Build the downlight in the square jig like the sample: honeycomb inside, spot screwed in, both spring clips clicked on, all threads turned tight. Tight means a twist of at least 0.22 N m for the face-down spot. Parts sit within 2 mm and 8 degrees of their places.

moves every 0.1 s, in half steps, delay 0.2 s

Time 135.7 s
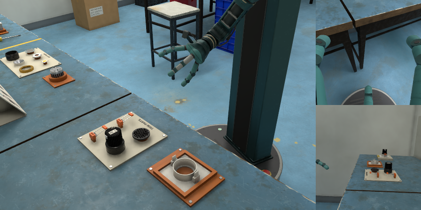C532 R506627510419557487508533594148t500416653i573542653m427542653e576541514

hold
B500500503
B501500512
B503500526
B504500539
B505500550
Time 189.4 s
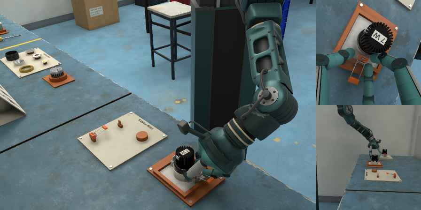C532 R517627378469587537576500564027t500463652i512507653m488507652e553538421

R514478509
R519492519
R517502518t500501500
R510506509
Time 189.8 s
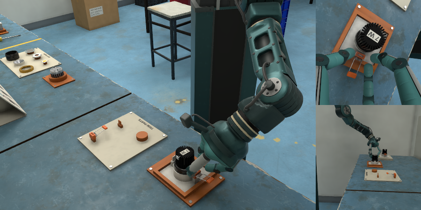C532 R519623379469587537576500565027t500463652i512507653m488507652e554539425

R503514503
R502520501
R502528501t500499500
R501534503t500497501
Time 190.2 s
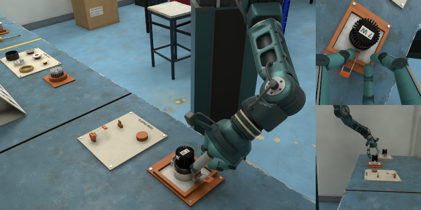C532 R521624381468587537576500565026t500465652i512507653m488507652e555540428

R505534504t500495503
R507528504t500491505
R505506504t500489506
R503486503505500491500t500488506
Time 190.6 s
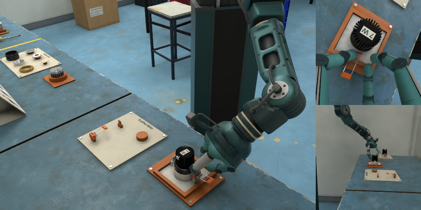C532 R520625381465587536577504564024t500467650i512507653m488507652e555539425

R499486502t500488505
Rt500498501
Rt500506497
Rt500508496
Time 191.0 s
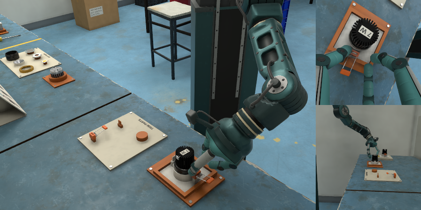C532 R521623381468587537577501564033t500454657i512507653m488507652e555541429

Rt500506497
R501500498
R499500496t500502499
hold
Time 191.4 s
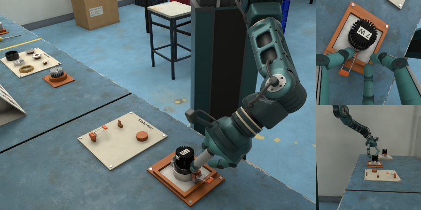C532 R521623381468587537577500564027t500462653i512507653m488507652e555541429

hold
hold
R495476494489504501500
R485452489476510503500
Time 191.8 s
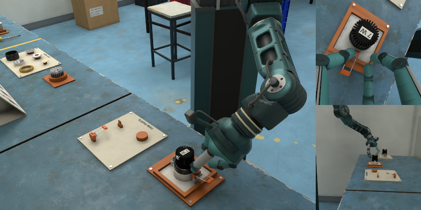C532 R521623381468587537577500564026t500464652i512507653m488507652e555541428

R461440492453520504500
R435438498433528506500
R410444511422536507500
R394454523420540506500
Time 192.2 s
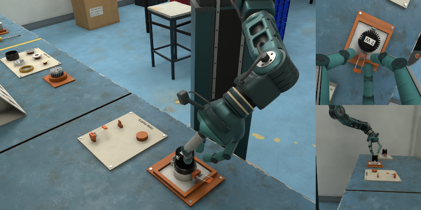C532 R515613378470594518583517553026t500464652i512507653m488507652e554543438

R389468534427542506500
R389480538435542507500
R389490545444544505500
R391498551451544501500
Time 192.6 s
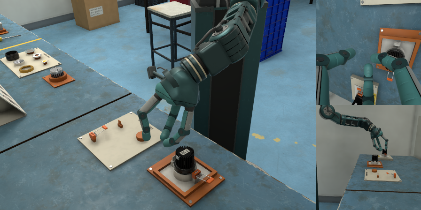C532 R493604382465590475592538511026t500464652i512507653m488507652e556546456

R395506559458542499500
R398514562463542497500
R401522567469544492500
R406530571473544487500
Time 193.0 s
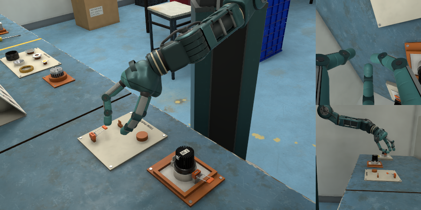C532 R470603393455579458589535470026t500464652i512507653m488507652e557546458

R418540575476544482500
R433550573482542477500
R456556566484536476500
R477558552488528479500
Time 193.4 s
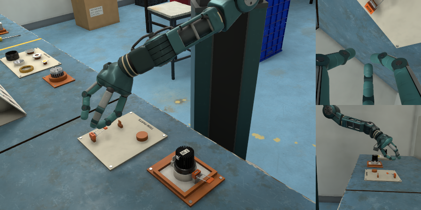C532 R451610408450576458577516438026t500464652i512507653m488507652e548545452

R494552532492518485500
R501540515496508492500
R503522505499502497500
hold
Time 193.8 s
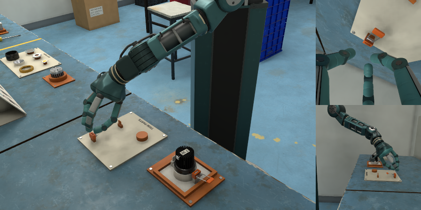C532 R447622417453579460566501425026t500464652i512507653m488507652e539543450

hold
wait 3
R499500502
hold
hold
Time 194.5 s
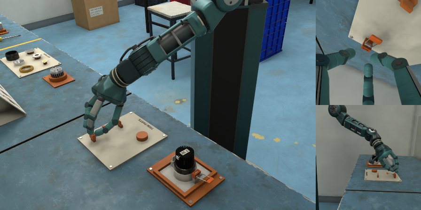C532 R447624418454579460565500424026t500464652i512507653m488507652e537543449

hold
R501514503500502500500
R501528503
R502532501500502500500
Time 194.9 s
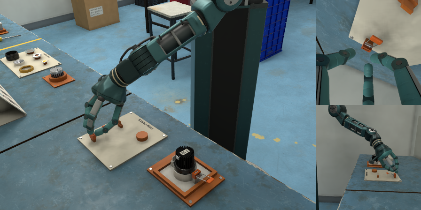C532 R447625418453579460565500424026t500464652i512507653m488507652e536543449

R500526500
R500514500
hold
hold
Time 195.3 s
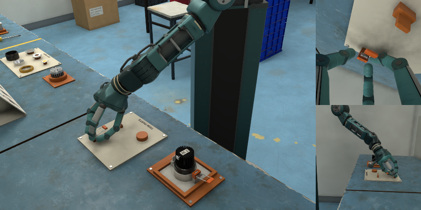C532 R447630418453579460564500424026t500464652i512507653m488507652e532542447

hold
Rt500504501i497498500m503499500
hold
Rt500504501
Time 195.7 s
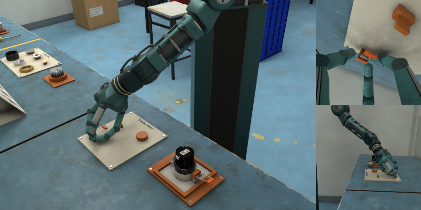C532 R447630418453579460564500424026t500464652i512507653m488507652e532541447

Rt500506500i496498499m503498500
Rt500506500m503498500
Rt500506499i497498499m503498499
Rt500507498i496498498m504498498
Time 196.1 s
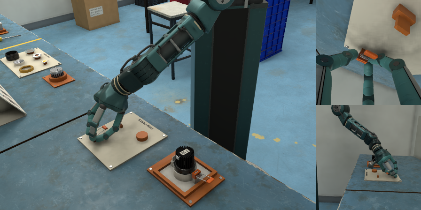C532 R447630418453579460564500424017t500470653i508505652m491505652e532541447

Rt500509498i495497497m505497498
Rt500509497i494497497m505497498
Rt500509497
Rt500509497m506497497
hold
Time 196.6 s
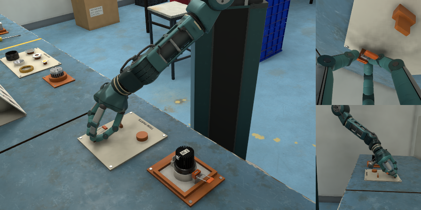C532 R447630419453579461564500423014t500472653i507504652m492505652e532541447

R500498500
R500486500
R500472500498502499500
R503464499490516491500
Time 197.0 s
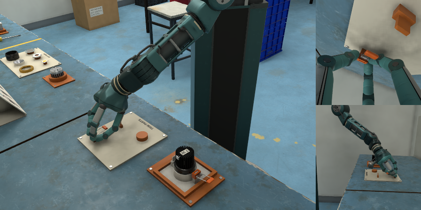C532 R447630419453579460564500423014t500472653i507504652m492504652e533542447

R504464499479532479500
R513470494468550462500
R522476490459564451500
R530478484455570444500
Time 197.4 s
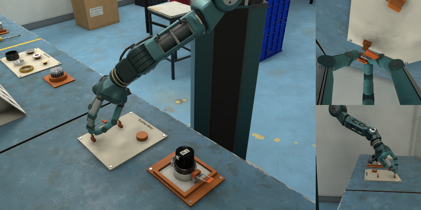C532 R448623419454579460555490417013t500472653i507504652m492504652e537543449

R535482484456574440500
R537482482461574439500
R541484482465574438500
R541486482468576435500
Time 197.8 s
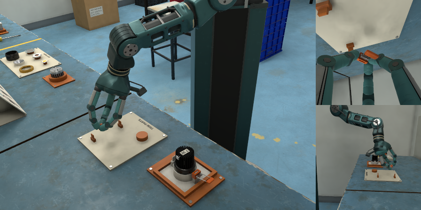C532 R454619416465582455498451413013t500472653i507504652m492504652e533542448

R543490482471576434500
R543492482475576433500
R546492481480576431500
R546494481484576430500
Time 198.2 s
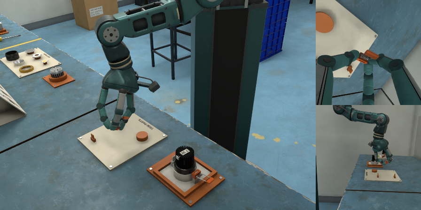C532 R464616411477584451433450445013t500472653i507504652m492504652e526539448

R547496484488578431500
R548496482493578431500
R548498480495576431500
R547498479498576432500
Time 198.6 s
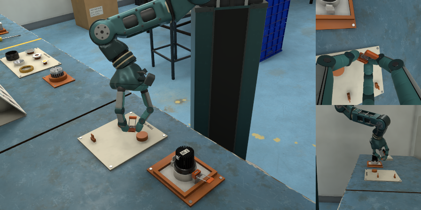C532 R474614407491586449401489499013t500472653i507504652m492504652e521538449

R548500480504578434500
R548502480509578433500
R548502480510578434500
R546504481514578435500
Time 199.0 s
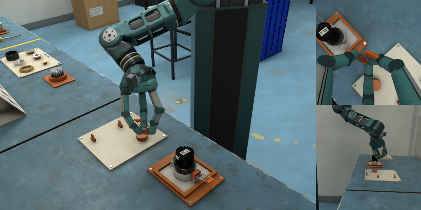C532 R484614402505586450423536553013t500472653i507504652m492504652e525540451

R544506480518578436500
R541508482522578438500
R541510484526578439500
R536514484530576440500
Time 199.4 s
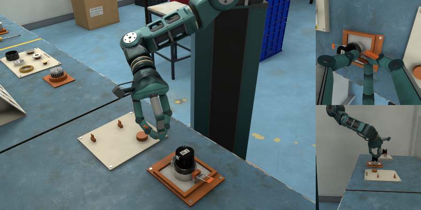C532 R494615398519586452487550585013t500472653i507504652m492504652e538544453

R530516486531574443500
R520518490528568452500
R511520493525558462500
R506526495516536476500
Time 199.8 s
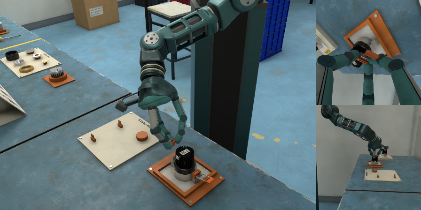C532 R502617395532584457553522582013t500472653i507504652m492504652e550545455

R501526498507516490500
R502518501
hold
hold
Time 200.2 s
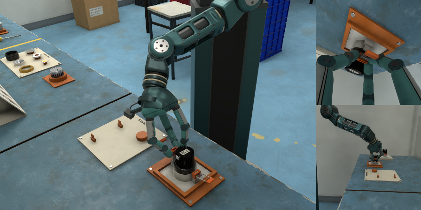C532 R504623394536583458576500565013t500472653i507504652m492504652e551545455

R500500500
hold
hold
hold
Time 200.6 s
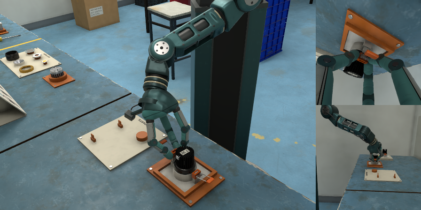C532 R504623394535583458576500564013t500472653i507504652m492504652e550545454

R497500501
hold
R498504499
R500508500
R500510500
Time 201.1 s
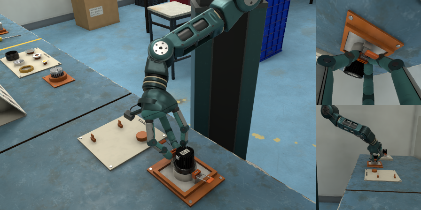C532 R504624394535583458576500564013t500472653i507504652m492504652e550545454

R500512500
R500514500502500501500
R500510500
hold
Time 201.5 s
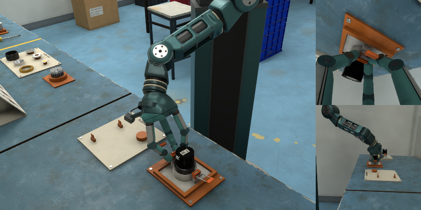C532 R504626394536583458576500564013t500472653i507504652m492504652e549545454

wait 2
Rt500497499i503501500m497501500
hold
Rt500497499
Rt500496499i503501500m497501500
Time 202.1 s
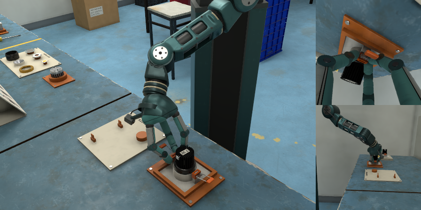C532 R504627394535584458576500565014t500472653i507504652m492505652e548545453

Rt500494500i503501500
Rt500494500
hold
hold
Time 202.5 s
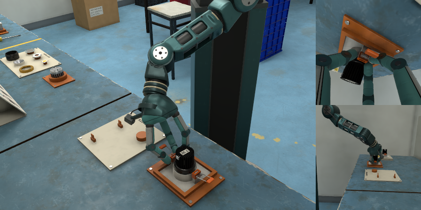C532 R504627394535584458576500565022t500466652i510506652m489506652e548545453

hold
R497484501
R498470506
R509476511
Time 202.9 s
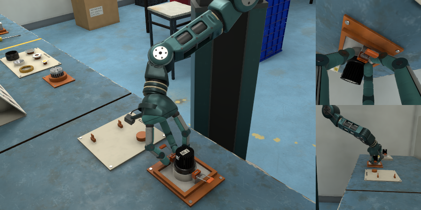C532 R504627394535584458576500565026t500463652i512507652m489507652e548545453

R522492516t500501500
R521502513
R512506508
R503514503
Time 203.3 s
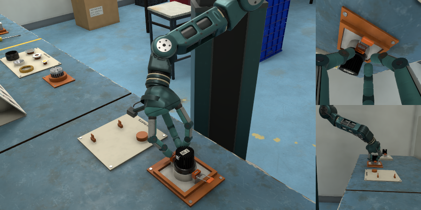C532 R506623397535584459576500564026t500463652i512507652m489507652e553546456

R500520500
R501528503t500499501
R503532503t500497501m499500500
R506532506t500493503
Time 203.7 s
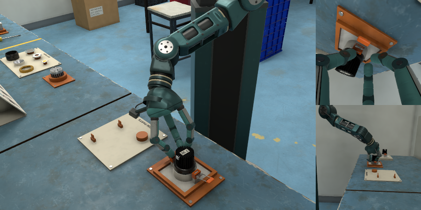C532 R507624397535583457577501564024t500466651i512507652m489507652e553545456

R506528506t500490504
R507506504t500487505
R505486504t500485506
R503486499t500486505
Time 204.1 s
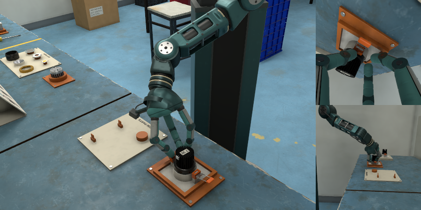C532 R507625397533583455576504565025t500466651i512507652m488507652e553545456

R499492497t500499501
Rt500508497
Rt500510496
Rt500507497
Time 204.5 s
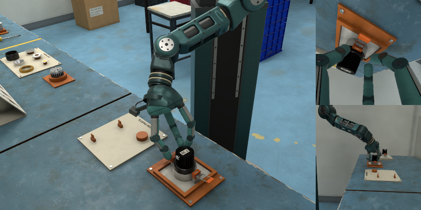C532 R507622397535584458576500564032t500455656i512507652m488507652e555546457

hold
R495490503499498504500t500507499i515509500m485509500
R488470511495494509500t500501500i520512500m480511500
R481452527491486522500t500495500i523513500m477513500
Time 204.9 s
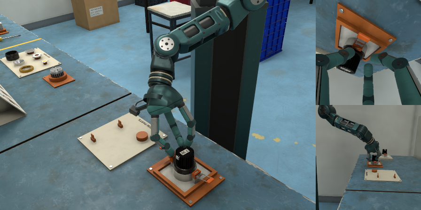C532 R507622397535584458576500565027t500462653i512507652m488507652e555546457

R476440549487474542500t500487500i520512500m480512500
R484434564485462560500t500486500i515509500m485509500
R503430570485452573500
R528438563490448579500
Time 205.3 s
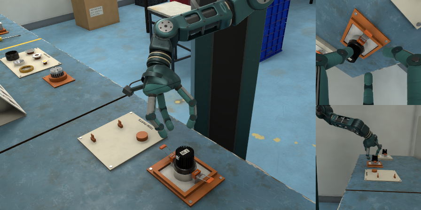C532 R502611405521587456564522574069t500457653i536521652m463521653e561545458

R549452549495448580500
R562470530502454574500
R566488510505462563500
R558504495506472546500
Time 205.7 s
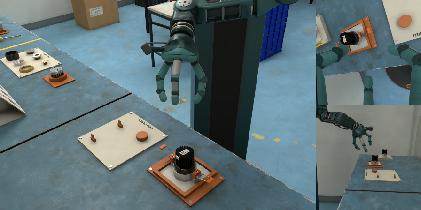C532 R508599417487587453512549586083t500450653i543525652m457525652e579542456

R543516489505480531500
R526516490503488516500
R510508495502496507500
hold
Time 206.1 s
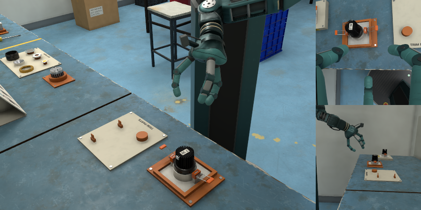C532 R519601416469582452480544588083t500450653i543525652m457525652e594537453

hold
hold
hold
hold
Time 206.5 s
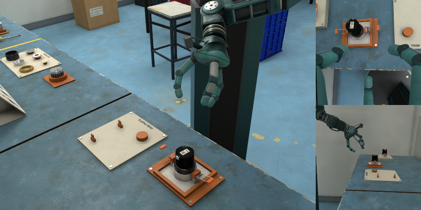C532 R519601416468582452479543588083t500450653i543525652m457525652e595536454

hold
hold
hold
hold
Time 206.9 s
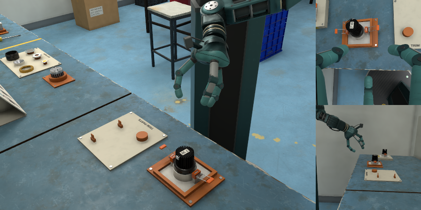C532 R519601416468582452479543588083t500450653i543525652m457525652e595536454

hold
hold
hold
hold
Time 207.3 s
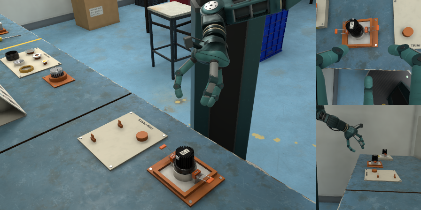C532 R519601416468582452479543588083t500450653i543525652m457525652e595536454

done
